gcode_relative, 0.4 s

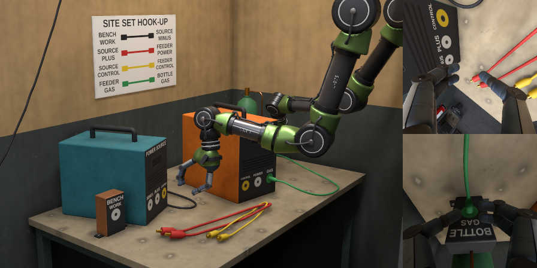R 653 -357 89, 21 2 -98, -4 100 1, 27, tips 0 -23 130, 12 22 130, -12 22 130. L 551 367 135, 46 26 -85, -84 -19 -51, 35, tips 0 26 144, 12 -27 146, -12 -27 146. Base. Camera -479 1659 712, 59 -77 -24, -80 -60 0

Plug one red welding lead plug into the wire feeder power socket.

T1 G91 G1 X-1.2 Y1.4 Z1.1 A0.7 B-0.1 C-0.5 S27.4
T2 G91 G1 X0.5 Y24.3 Z-12.0 A5.9 B4.2 C-7.1 S29.3
T2 M100 (thumb) 0.0 -2.3 0.2
T2 M100 (index) 0.0 2.6 -0.2
T2 M100 (middle) 0.0 2.6 -0.2
